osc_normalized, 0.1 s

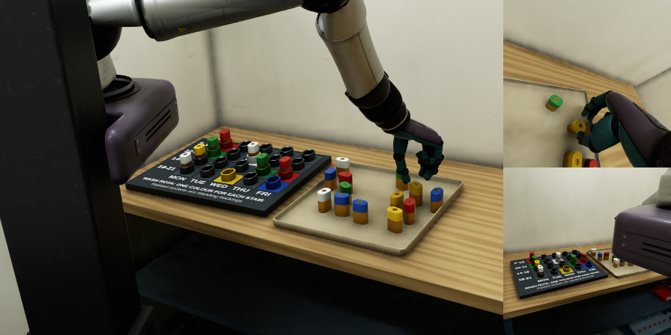R 418 -478 69, 0 0 -100, 56 -83 0, 28, tips 15 26 124, 24 68 125, 6 68 125, -10 40 66, -21 39 60. Camera -842 -457 629, 90 22 -39, 20 -98 -9

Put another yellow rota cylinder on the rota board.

[-0.001, 0.000, -0.029, 0.000, 0.000, 0.000, 0.43, 0.000, 0.000, 0.000, 0.000, 0.000, 0.000, 0.000, 0.000, 0.000, 0.000, 0.000, 0.000, 0.000, 0.000, 0.000]
